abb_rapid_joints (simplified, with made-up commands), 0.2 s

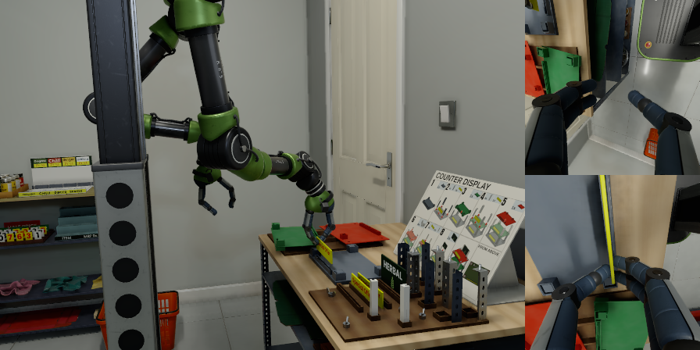R joints -44 5 77 -30 -58 -125, 431 58 79, -6 0 -100, -100 1 6, 0, tips 0 -9 145, 12 7 147, -12 7 147. L joints -2 -52 132 0 -99 -2, 156 216 170, 37 -4 -93, -93 6 -37, 42, tips 0 30 146, 12 -29 147, -12 -29 147. Torso joints 818. Base. Camera 15 -1232 474, 19 97 -14, 98 -19 -3
T_ROB_R: MoveAbsJ [-43.6,5.0,77.2,-29.6,-57.9,-125.3], v10, fine, tool0;
T_ROB_R: g_MoveTo 0.0;
T_ROB_R: Set_thumb [0.0,-9.2,145.0];
T_ROB_R: Set_index [11.5,7.3,146.9];
T_ROB_R: Set_middle [-11.5,7.2,146.6];
T_ROB_L: MoveAbsJ [-1.9,-51.9,132.1,0.0,-98.5,-2.1], v10, fine, tool0;
T_ROB_L: g_MoveTo 41.6;
T_ROB_L: Set_thumb [0.0,29.9,145.7];
T_ROB_L: Set_index [11.5,-28.9,146.7];
T_ROB_L: Set_middle [-11.5,-28.9,146.7];
Set_torso [818.3];
Set_base [0.0,0.0,0.0];

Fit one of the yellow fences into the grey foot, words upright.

T_ROB_R: MoveAbsJ [-43.6,5.0,76.7,-29.7,-57.3,-124.9], v20, fine, tool0;
T_ROB_R: Set_thumb [0.0,-0.3,141.2];
T_ROB_R: Set_index [11.5,-0.5,143.8];
T_ROB_R: Set_middle [-11.5,0.5,143.6];
T_ROB_L: MoveAbsJ [-1.7,-51.9,132.0,0.0,-98.5,-2.3], v10, fine, tool0;
T_ROB_L: g_MoveTo 42.1;
T_ROB_L: Set_thumb [0.0,30.2,146.0];
T_ROB_L: Set_index [11.5,-29.2,146.8];
T_ROB_L: Set_middle [-11.5,-29.2,146.8];
Set_base [0.1,0.1,0.0];
